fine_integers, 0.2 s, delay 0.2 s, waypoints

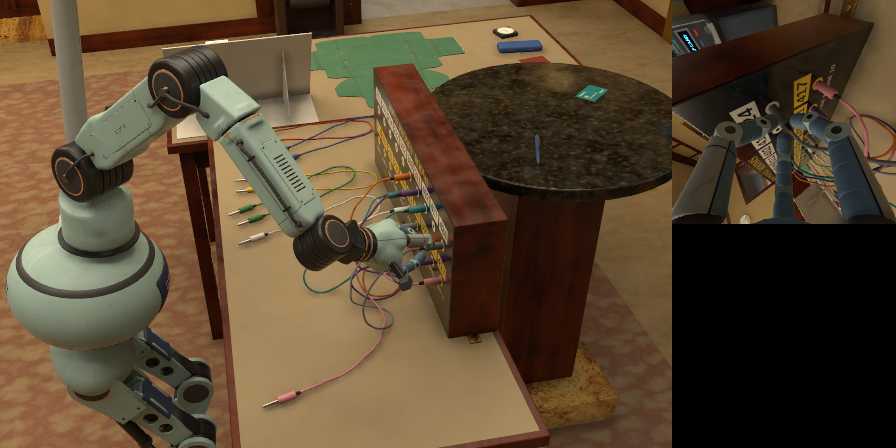R 569 -295 193, 78 41 -47, -62 52 -58, 17, tips 0 -16 147, 15 8 147, -15 8 147. Base. Camera 241 -1416 1085, 12 80 -58, 98 -18 -4
56922,-29483,19306,-11665,17044,-1467,1733,0,-1567,14695,1502,838,14731,-1487,847,14707,0,0,0

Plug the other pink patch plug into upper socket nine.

52864,-31397,20867,-14104,16502,-454,1622,0,-1578,14694,1484,816,14691,-1360,807,14685,-27,39,-3
